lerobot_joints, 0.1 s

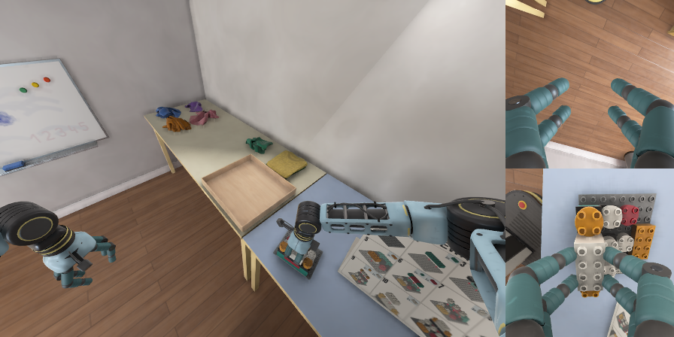R joints 76 44 -110 107 69 -66 110, 396 -166 103, 1 -2 -100, 77 -64 2, 24, tips 19 -20 129, 19 20 130, -19 21 130, -19 -20 130. L joints 72 101 -89 123 83 -74 -7, 326 421 222, 1 0 -100, -86 51 -1, 45, tips 18 31 131, 19 -30 131, -19 -31 131, -19 30 131. Torso joints 773. Base. Camera 131 -1 741, 74 -2 -67, -3 -100 0
{"right_j1.pos": 75.8, "right_j2.pos": 44.3, "right_j3.pos": -110.1, "right_j4.pos": 107.5, "right_j5.pos": 68.7, "right_j6.pos": -66.1, "right_j7.pos": 109.7, "right_grip.pos": 22, "right_thumb_x.pos": 18.9, "right_thumb_y.pos": -20.0, "right_thumb_z.pos": 129.0, "right_index_x.pos": 18.6, "right_index_y.pos": 20.5, "right_index_z.pos": 129.9, "right_middle_x.pos": -18.6, "right_middle_y.pos": 20.6, "right_middle_z.pos": 130.0, "right_ring_x.pos": -18.6, "right_ring_y.pos": -19.8, "right_ring_z.pos": 129.8, "left_j1.pos": 71.7, "left_j2.pos": 100.8, "left_j3.pos": -89.0, "left_j4.pos": 123.4, "left_j5.pos": 83.3, "left_j6.pos": -73.5, "left_j7.pos": -7.4, "left_grip.pos": 40, "left_thumb_x.pos": 18.3, "left_thumb_y.pos": 30.9, "left_thumb_z.pos": 131.1, "left_index_x.pos": 18.6, "left_index_y.pos": -30.5, "left_index_z.pos": 130.8, "left_middle_x.pos": -18.6, "left_middle_y.pos": -31.0, "left_middle_z.pos": 130.9, "left_ring_x.pos": -18.6, "left_ring_y.pos": 30.5, "left_ring_z.pos": 130.8, "t1.pos": 772.9, "forward.pos": 0.0, "left.pos": 0.0, "turn_left.pos": 0.0}

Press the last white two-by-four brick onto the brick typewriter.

{"right_j1.pos": 76.0, "right_j2.pos": 44.5, "right_j3.pos": -109.9, "right_j4.pos": 107.7, "right_j5.pos": 69.3, "right_j6.pos": -66.6, "right_j7.pos": 109.4, "right_grip.pos": 17, "right_thumb_x.pos": 18.9, "right_thumb_y.pos": -21.0, "right_thumb_z.pos": 129.5, "right_index_x.pos": 18.6, "right_index_y.pos": 21.0, "right_index_z.pos": 130.0, "right_middle_x.pos": -18.6, "right_middle_y.pos": 21.2, "right_middle_z.pos": 130.1, "right_ring_x.pos": -18.6, "right_ring_y.pos": -20.9, "right_ring_z.pos": 130.3, "left_j1.pos": 71.9, "left_j2.pos": 100.8, "left_j3.pos": -88.8, "left_j4.pos": 123.4, "left_j5.pos": 83.5, "left_j6.pos": -73.9, "left_j7.pos": -7.5, "left_grip.pos": 40, "left_thumb_x.pos": 18.4, "left_thumb_y.pos": 30.6, "left_thumb_z.pos": 130.8, "left_index_x.pos": 18.6, "left_index_y.pos": -30.6, "left_index_z.pos": 130.8, "left_middle_x.pos": -18.6, "left_middle_y.pos": -31.1, "left_middle_z.pos": 130.9, "left_ring_x.pos": -18.6, "left_ring_y.pos": 30.5, "left_ring_z.pos": 130.7, "t1.pos": 771.7, "forward.pos": 0.1, "left.pos": 0.0, "turn_left.pos": 0.0}
